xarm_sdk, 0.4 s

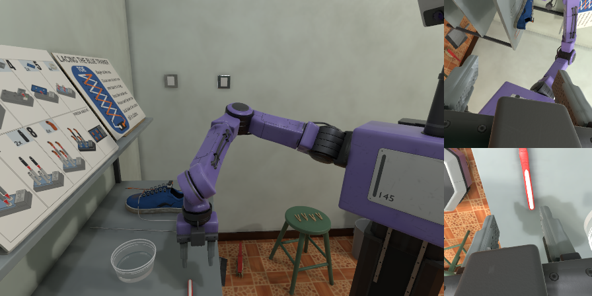R 497 -363 117, 0 0 -100, 78 -63 0, 53. L 368 148 310, 4 -94 -34, 1 -34 94, 94. Base. Camera 802 2 567, -69 -66 -31, -70 72 2
right.set_servo_cartesian([496.9, -362.8, 116.7, -180.0, -0.1, 51.2])
right.set_gripper_position(478)
left.set_servo_cartesian([367.9, 147.5, 310.4, 110.0, -0.1, 2.2])
left.set_gripper_position(850)
base.move(0.0, 0.0, 0.0)

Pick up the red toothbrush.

right.set_servo_cartesian([542.5, -335.9, 56.6, -180.4, 0.1, 51.7])
right.set_gripper_position(256)
left.set_servo_cartesian([369.1, 148.2, 309.9, 110.0, 0.0, 2.2])
